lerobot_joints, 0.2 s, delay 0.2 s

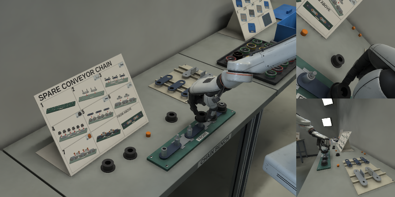R joints -59 -7 125 -61 55 54, 397 337 80, 7 -16 -98, 96 26 3, 20, tips 22 37 176, 21 94 178, 9 63 89, -15 61 79, -31 59 72. Torso joints 414. Base. Camera -556 1233 968, 70 -47 -54, -54 -84 3
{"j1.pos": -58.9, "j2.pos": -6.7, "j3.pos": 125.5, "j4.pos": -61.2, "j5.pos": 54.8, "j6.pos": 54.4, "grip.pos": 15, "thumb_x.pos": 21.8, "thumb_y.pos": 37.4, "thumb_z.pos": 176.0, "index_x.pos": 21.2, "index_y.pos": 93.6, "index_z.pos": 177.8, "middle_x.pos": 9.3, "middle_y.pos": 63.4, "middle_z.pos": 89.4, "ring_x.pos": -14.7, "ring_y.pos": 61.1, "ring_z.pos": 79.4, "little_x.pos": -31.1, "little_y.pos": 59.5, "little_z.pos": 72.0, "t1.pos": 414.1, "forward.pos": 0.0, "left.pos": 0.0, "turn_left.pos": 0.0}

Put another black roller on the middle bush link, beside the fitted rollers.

{"j1.pos": -58.8, "j2.pos": -6.3, "j3.pos": 126.1, "j4.pos": -61.7, "j5.pos": 53.7, "j6.pos": 55.9, "grip.pos": 3, "thumb_x.pos": 22.3, "thumb_y.pos": 60.5, "thumb_z.pos": 170.0, "index_x.pos": 25.7, "index_y.pos": 69.4, "index_z.pos": 170.6, "middle_x.pos": 9.3, "middle_y.pos": 63.5, "middle_z.pos": 89.4, "ring_x.pos": -15.0, "ring_y.pos": 61.6, "ring_z.pos": 79.1, "little_x.pos": -30.4, "little_y.pos": 59.4, "little_z.pos": 72.0, "t1.pos": 414.2, "forward.pos": 0.0, "left.pos": 0.0, "turn_left.pos": 0.0}
